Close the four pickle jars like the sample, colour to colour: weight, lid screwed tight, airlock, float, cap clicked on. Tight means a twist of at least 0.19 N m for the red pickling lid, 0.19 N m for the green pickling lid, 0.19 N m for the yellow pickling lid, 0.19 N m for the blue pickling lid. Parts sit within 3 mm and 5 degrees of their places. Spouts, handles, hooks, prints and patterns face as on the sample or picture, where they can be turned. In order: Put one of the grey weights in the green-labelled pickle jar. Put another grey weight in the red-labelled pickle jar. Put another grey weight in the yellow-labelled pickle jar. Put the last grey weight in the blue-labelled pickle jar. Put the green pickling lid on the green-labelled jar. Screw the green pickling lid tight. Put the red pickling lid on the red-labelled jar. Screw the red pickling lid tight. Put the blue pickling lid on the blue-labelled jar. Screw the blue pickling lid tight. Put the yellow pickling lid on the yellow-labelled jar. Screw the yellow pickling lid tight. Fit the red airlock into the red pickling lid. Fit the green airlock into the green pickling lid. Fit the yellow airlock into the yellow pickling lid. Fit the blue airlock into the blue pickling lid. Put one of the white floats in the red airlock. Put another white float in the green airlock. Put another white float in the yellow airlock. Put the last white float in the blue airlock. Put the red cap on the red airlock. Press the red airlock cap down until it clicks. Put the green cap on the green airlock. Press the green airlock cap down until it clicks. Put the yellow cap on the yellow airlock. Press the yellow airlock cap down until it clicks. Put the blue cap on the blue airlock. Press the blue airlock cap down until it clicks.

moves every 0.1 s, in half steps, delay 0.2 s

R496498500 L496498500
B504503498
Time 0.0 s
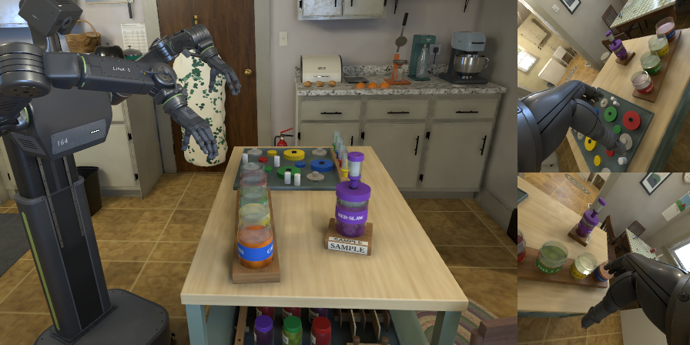C523 R461579482500600500588500452081t513490603i518589604m503590605r489590602l476588586e379522449 L469559577500600500412500548080t513510603i518411604m503410605r489410602l476412586e406531649

B513511494
B525522488
R508504500 B535531483
B541536480
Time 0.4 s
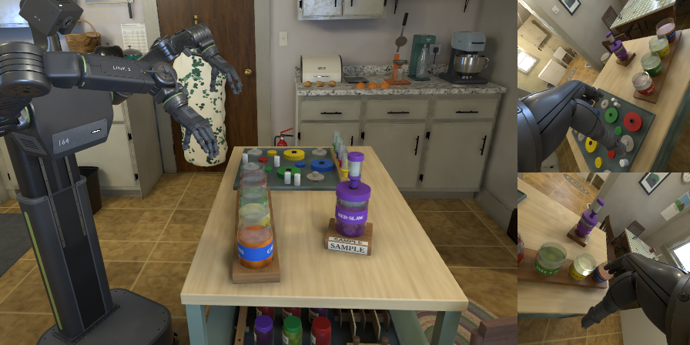C523 R462578481500600500587500451081t513490603i518589604m503590605r489590602l476588586e381522449 L472558576500600500413500549080t513510603i518411604m503410605r489410602l476412586e409531649

B542536480
B537532482
B527523487
B514512493
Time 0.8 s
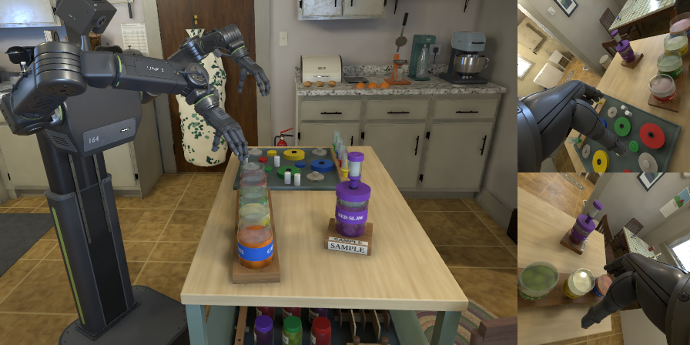C523 R485580479499600500584501446081t513490603i518589604m503590605r489590602l476588586e400522451 L500560573499600499416499554080t513510603i518411604m503410605r489410602l476412586e441531649

hold
hold
hold
hold
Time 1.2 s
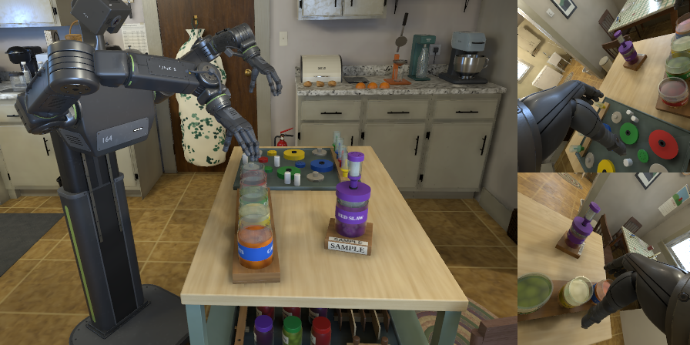C523 R487579478500600500583500445081t513490603i518589604m503590605r489590602l476588586e402521451 L503559572499600500417500555080t513510603i518411604m503410605r489410602l476412586e446531649

hold
hold
hold
hold
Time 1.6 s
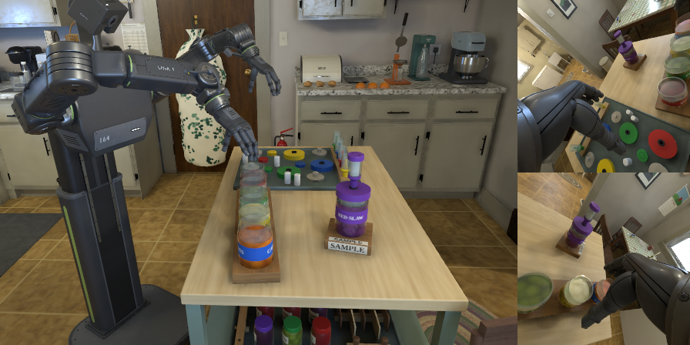C523 R488579478499600500583501445081t513490603i518589604m503590605r489590602l476588586e403522452 L504560572499600500417500555080t513510603i518411604m503410605r489410602l476412586e446531649

hold
Li499500500m500508500r500503501
L500500500i497500500m500529494r500520500l501510505
Li496500500m501547476r501549484l504536503
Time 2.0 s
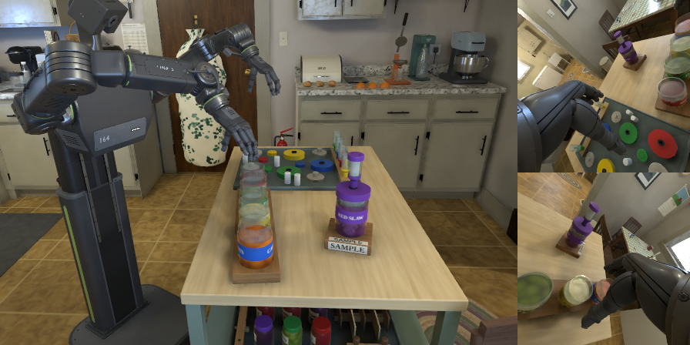C523 R487579478500600500583500445081t513490603i518589604m503590605r489590602l476588586e403522451 L503559572500600500417500555080t513510603i518411604m503411605r489410602l476412586e446531649

Li496500500m502542464r502551462l506553484
Lm502524467r502534457l505543462
Ll502519462
Lm500502493r501501490
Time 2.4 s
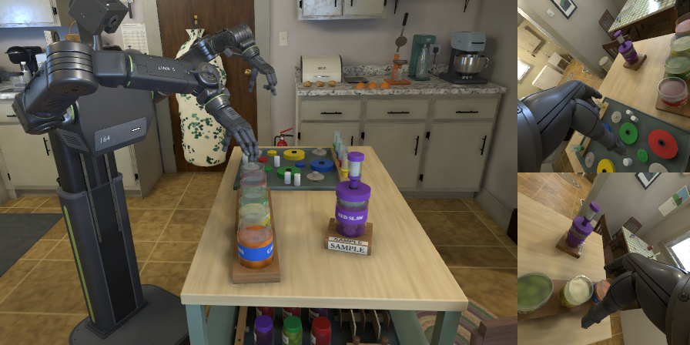C523 R487579478500600500583500445081t513490603i518589604m503590605r489590602l476588586e403522452 L504559572499600500417500555062t513510603i513411604m505460577r491463578l481459582e447531649

R498500500 Lm500500495r500500498l500499493
Lr500499496e506508500
Le518530500
Lr500500498l500500499e530552499
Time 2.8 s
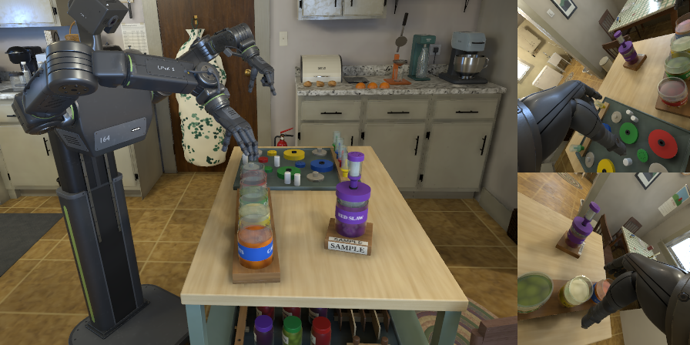C523 R487579478500600500583500445081t513490603i518589604m503590605r489590602l476588586e403522452 L504559572499600500417500555060t513511603i513412604m505463564r492467559l482467551e447531649

Lr500500499e540572497
hold
hold
hold
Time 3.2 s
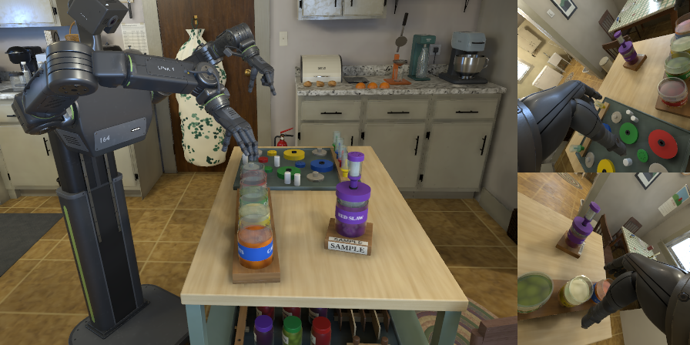C523 R487579478500600500583500445081t513490603i518589604m503590605r489590602l476588586e403522452 L503559572499600499417500555060t513511603i513412604m505463562r492466556l482467550e450537649

hold
hold
hold
hold
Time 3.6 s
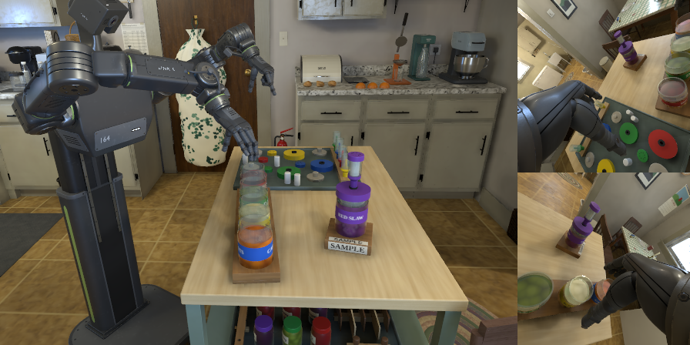C523 R487579478500600500583500445081t513490603i518589604m503590605r489590602l476588586e403522452 L503559572499600500417500555060t513511603i513412604m505463562r492466556l482467550e452541648

R488486490500502500500 L510514500t500496501i500504501e500498500
R475468479500506500500 L522528499500502500500t500491501i500510501e502496498
R455442461500512500500e454452489 L542548501500510500500t500489501i500512501e514522496
R437424445500518500500e434436486 L556564501500522500500t500487500i500509499
R420416430500524500500e414422488 L572584500500534498500t500488500i500508499e542586483
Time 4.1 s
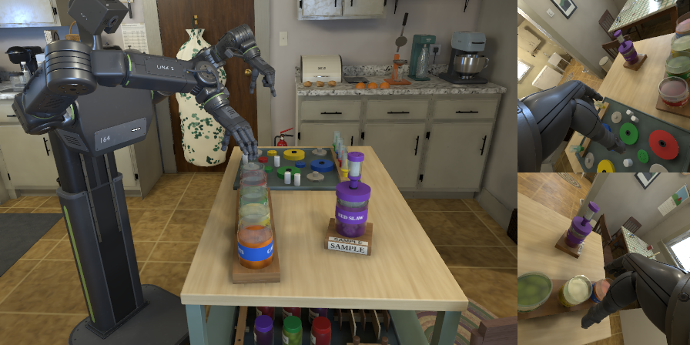C523 R486577476500600500582500443081t513490603i518589604m503590605r489590602l476588586e400519450 L506562572499600500417499556050t513505604i513420606m505463562r492466556l482467550e452541648

R406422418500528500500e401434478 L584598502500542498500t500488500i500510500e551610471
R394440409500530500500e395450470 L592608500500544498500t500494500i500506500e555622459
R386462401500534500500e389456471 L596612498500544498500t501478497i502521497m500500498r500500498l500500499e555614449
R381480395500536500500e389470469 L598616496502544498500t500498500i500503500m500501500r499500500l501500500e555602441
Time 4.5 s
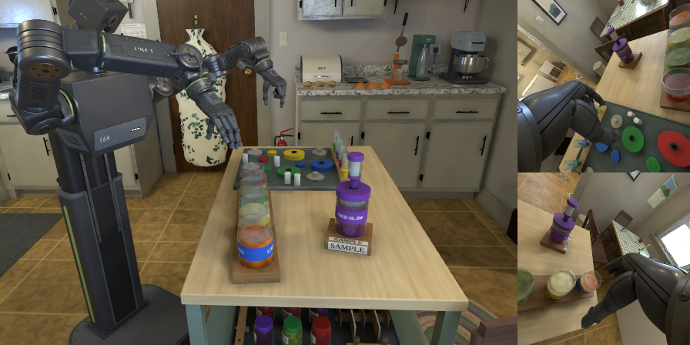C523 R476566468500600500576500435081t513490603i518589604m503590605r489590602l476588586e390511449 L515572572499600499426500567032t513492604i513430605m505463562r492466556l482467550e457550646

R379490393500536502500e389484467 L598616496502544498500t500499500r500500501e552586433
R377496393500536502500e391502461 L596618498502544498500m500500501r500500501l500500501e552576425
R377498393500536502500e391514459 L592620498500546498500e552562419
R377500393500536502500e391524461 L586624498500546496500e552554411
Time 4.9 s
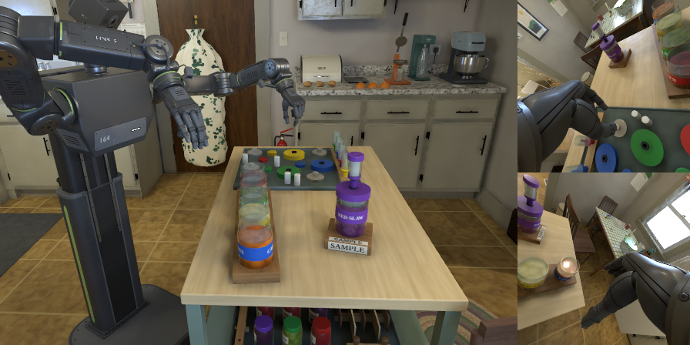C523 R459562453501600500564499423081t513490603i518589604m503590605r489590602l476588586e373505444 L530589572499600499443500582019t513483604i513439605m505464562r491466555l482467550e465566639

R377502393500536502500e393530465 L576626496500544496500e550542407
R382502397500536502500 L562628497502540496500e546536407
R388502403500534502500 L546624497502536496500
R406502420500528502500e424530486 L528606499502526498500
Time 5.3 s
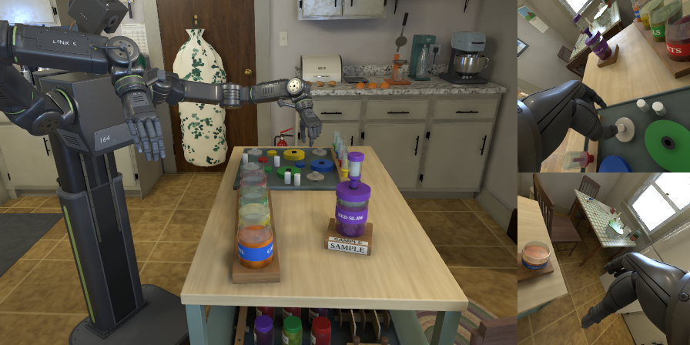C523 R441561437501600500548500413081t513490603i518589604m503590605r489590602l476588586e355508438 L544608572499600499464500593022t513485604i513436605m505463562r492466556l482467550e473575626

R428500438500520502500e442518493 L512582500502516498500
R453500463498512502500e466506501 L504552500
L500526500500504498500
hold
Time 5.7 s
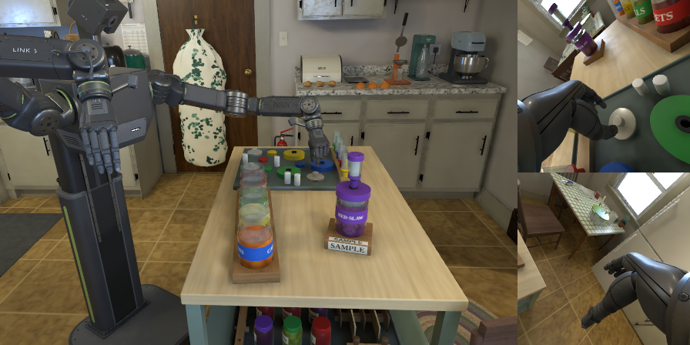C523 R426562424501600501534500406081t513490603i518589604m503590605r489590602l476588586e342513435 L550626571499600500479500598022t513485604i513436605m505463562r492466556l482467550e477580614

R496500498500502500500
R498500498
hold
hold
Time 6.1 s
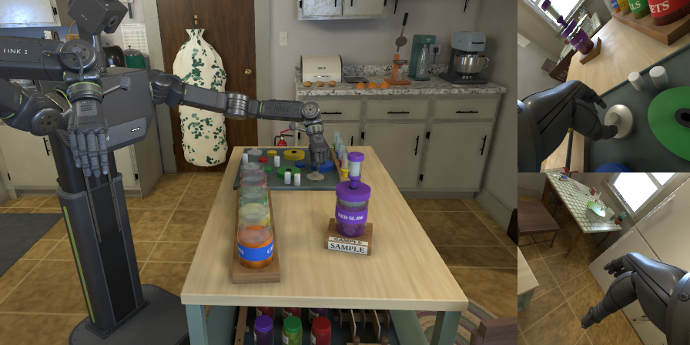C523 R423562422500600500532500405081t513490603i518589604m503590605r489590602l476588586e339513435 L551629571500600500481500598022t513485604i513436605m505463562r492466556l482467550e477581612

R496498500
R494498500 L496496502
R494496500 L494496502
hold
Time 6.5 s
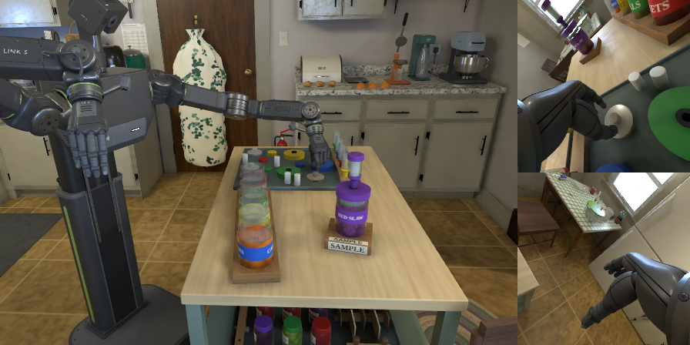C523 R423562421500600500531500405081t513490603i518589604m503590605r489590602l476588586e339514435 L551629571500600500481500598022t513485604i513436605m505463562r492466556l482467550e477581612

L494496500
R496498500
hold
hold
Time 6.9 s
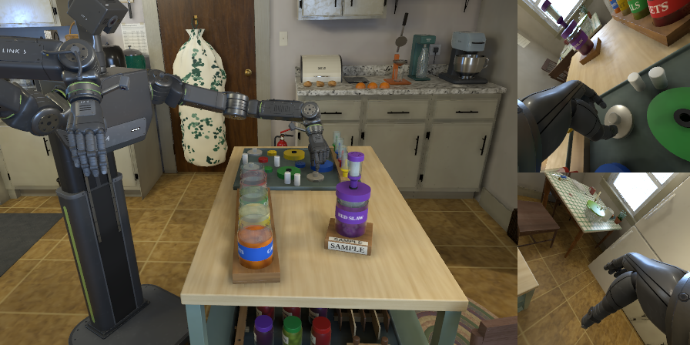C523 R423561421500600500531500405081t513490603i518589604m503590605r489590602l476588586e339514435 L550629571500600500481500598022t513485604i513436605m505463562r492466556l482467550e477581613

hold
L500502500
L502506500
L502510500
L502512498
L500514498
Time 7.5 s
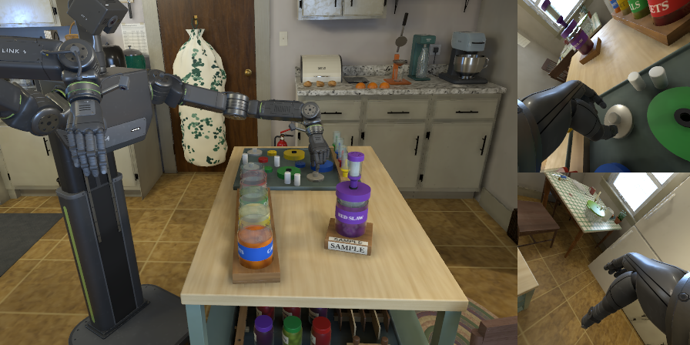C523 R423561421500600500531500405081t513490603i518589604m503590605r489590602l476588586e339514435 L551630571500600500481500598022t513485604i513436605m505463562r492466556l482467550e477581613

L500514500
L498514500
L498514500
L498514500
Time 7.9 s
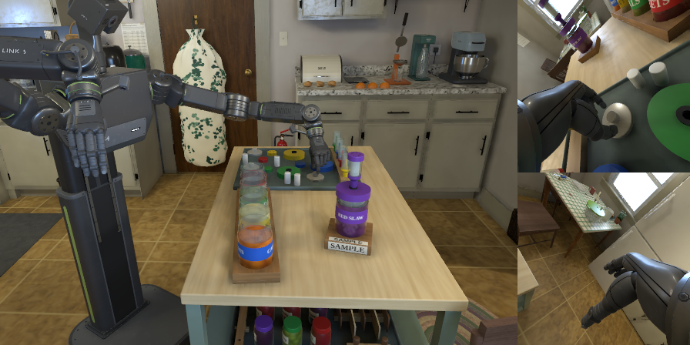C523 R423561421500600500531500405081t513490603i518589604m503590605r489590602l476588586e339514435 L551632571500600500481500598022t513485604i513436605m505463562r492466556l482467550e478582611

L498514500
L496514500
L496514500
L496516500
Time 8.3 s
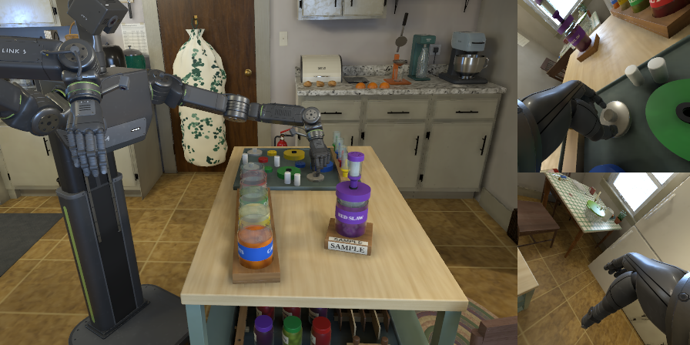C523 R423561421500600500531500405081t513490603i518589604m503590605r489590602l476588586e339514435 L551634571500600500481500598022t513485604i513436605m505463562r492466556l482467550e478583610

L496516500
L498514500
L498498500
hold
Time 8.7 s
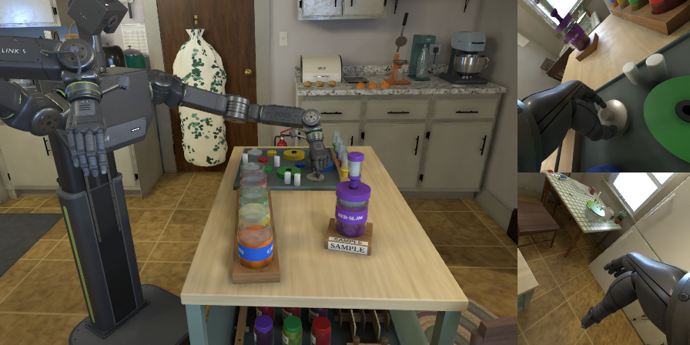C523 R423561421500600500531500405081t513490603i518589604m503590605r489590602l476588586e339514435 L551636571500600499481501598022t513485604i513437605m505463562r492466556l482467550e478583610

hold
L498498502
hold
Li499499500
